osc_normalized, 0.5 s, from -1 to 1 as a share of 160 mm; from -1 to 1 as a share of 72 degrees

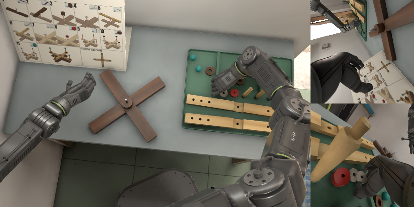R 401 -394 8, 10 8 -99, -23 97 5, 17, tips 13 18 91, 14 59 91, 5 37 62, -9 33 55, -18 33 50. L 578 63 175, 83 -21 -51, 26 97 2, 49, tips 13 -8 104, 18 -70 106, 3 -70 105, -10 -71 102, -23 -73 91. Base. Camera 187 -37 1130, 23 -10 -97, -40 -92 0

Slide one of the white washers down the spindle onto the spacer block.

[0.000, 0.000, 0.000, 0.000, 0.000, 0.000, 0.72, 0.002, 0.025, -0.007, 0.003, -0.007, -0.004, 0.000, 0.000, -0.016, 0.000, 0.003, -0.016, 0.005, 0.000, -0.010, 0.000, 0.000, 0.000, 0.000, 0.000, 0.000, -0.23, 0.000, 0.000, 0.000, 0.000, 0.000, 0.000, 0.000, 0.000, 0.000, 0.000, 0.000, 0.000, 0.000, 0.000, 0.000, 0.000, 0.000, 0.000]
